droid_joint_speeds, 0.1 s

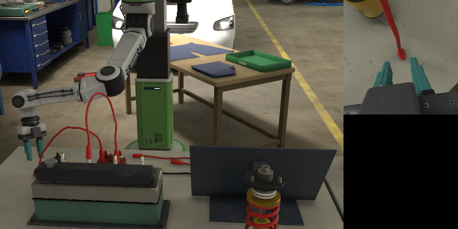R joints 3 66 93 77 -53 -87 -132, 734 -357 844, 23 10 -97, 74 -66 11, 36. Torso joints 484. Base. Camera 2138 318 1578, -93 -9 -36, -9 100 -1

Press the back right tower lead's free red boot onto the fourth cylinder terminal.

[-0.01, -0.02, -0.01, -0.02, -0.01, 0.01, 0.02, 0.62, 0.000, 0.000, 0.000, 0.00]
